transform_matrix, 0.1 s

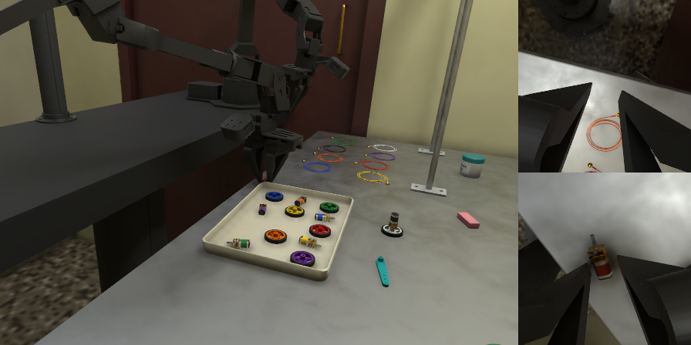R 329 43 14, -1 -1 -100, 97 -24 -1, 23. L 300 262 121, -15 -3 -99, 0 100 -3, 23. Camera 607 -623 296, -37 86 -35, 91 41 4
right matrix: 0.244 0.970 -0.009 0.329 0.970 -0.244 -0.012 0.043 -0.014 -0.006 -1.000 0.014; gripper: 0.023
left matrix: -0.989 0.004 -0.148 0.300 0.009 0.999 -0.032 0.262 0.148 -0.033 -0.988 0.121; gripper: 0.023

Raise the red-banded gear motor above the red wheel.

right matrix: 0.240 0.971 -0.005 0.329 0.971 -0.240 -0.003 0.044 -0.004 -0.004 -1.000 0.035
left matrix: -0.988 -0.043 -0.145 0.301 -0.038 0.998 -0.041 0.258 0.147 -0.035 -0.989 0.121
